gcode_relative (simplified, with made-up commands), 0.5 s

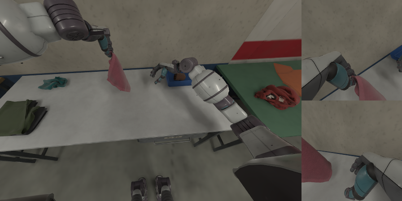R 716 -92 979, -15 65 -74, 98 22 -1, 60, tips 22 17 153, 30 98 154, 6 98 154. L 705 164 1193, 23 -2 -97, -97 6 -24, 0, tips 20 -48 153, 31 -66 156, 7 -56 151. Base. Head -6 54. Camera 157 -7 1486, 58 -6 -81, -10 -100 0

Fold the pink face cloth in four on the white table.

T1 G91 G1 X-30.3 Y39.8 Z0.9 A6.5 B1.4 C0.5 S60.1
T2 G91 G1 X-27.3 Y21.5 Z27.2 A0.0 B-1.6 C-2.2 S0.0
